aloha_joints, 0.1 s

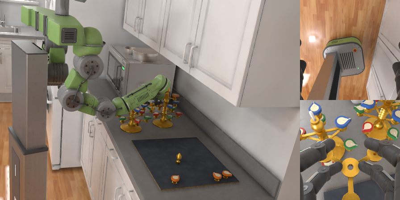R joints 10 -25 81 64 87 -118 73, 541 -92 242, 37 68 -64, 88 -47 1, 38, tips 18 -27 147, 18 27 147, -18 19 145, -18 -19 145. L joints 76 -40 93 59 122 146 -146, 164 532 127, 0 0 -100, 98 -21 0, 126, tips 18 74 147, 18 -74 147, -18 -74 147, -18 74 147. Torso joints 834. Base. Camera -548 -1490 893, 57 74 -35, 81 -57 13
[1.329, -0.700, 1.623, 1.028, 2.122, 2.545, -2.557, 1.00, 0.018, 0.074, 0.147, 0.018, -0.074, 0.147, -0.018, -0.074, 0.147, -0.018, 0.074, 0.147, 0.175, -0.429, 1.406, 1.111, 1.517, -2.057, 1.273, 0.30, 0.018, -0.027, 0.147, 0.018, 0.027, 0.147, -0.018, 0.019, 0.145, -0.018, -0.019, 0.145, 0.834, 0.000, 0.000, 0.000]

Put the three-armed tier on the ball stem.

[1.329, -0.699, 1.623, 1.027, 2.122, 2.546, -2.557, 1.00, 0.018, 0.074, 0.147, 0.018, -0.074, 0.147, -0.018, -0.074, 0.147, -0.018, 0.074, 0.147, 0.043, -0.352, 1.436, 1.015, 1.579, -2.121, 1.304, 0.31, 0.018, -0.027, 0.147, 0.018, 0.027, 0.147, -0.018, 0.003, 0.139, -0.018, -0.002, 0.139, 0.834, 0.000, 0.000, 0.000]
